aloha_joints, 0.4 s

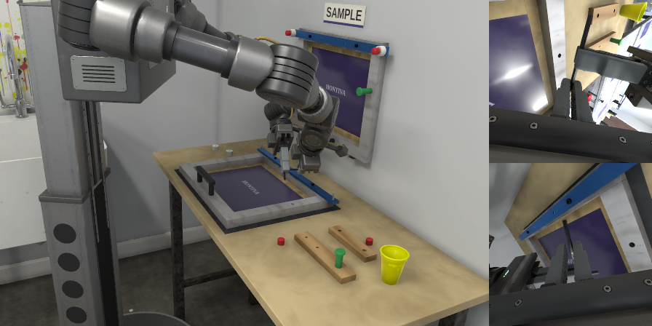R joints 78 5 -114 75 -27 13 -26, 508 103 115, -11 63 -77, 13 -76 -64, 10. L joints 53 45 -86 104 -30 -2 141, 463 103 110, 13 -76 -64, 11 -63 77, 4. Torso joints 877. Base. Camera 414 -1086 602, -6 93 -37, 100 7 3
[0.931, 0.780, -1.508, 1.821, -0.517, -0.028, 2.458, 0.04, 1.357, 0.081, -1.992, 1.311, -0.475, 0.227, -0.449, 0.09, 0.877, 0.000, 0.000, 0.000]

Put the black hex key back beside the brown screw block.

[0.931, 0.781, -1.508, 1.822, -0.517, -0.029, 2.458, 0.20, 1.357, 0.081, -1.992, 1.312, -0.475, 0.227, -0.449, 0.00, 0.877, 0.000, 0.000, 0.001]
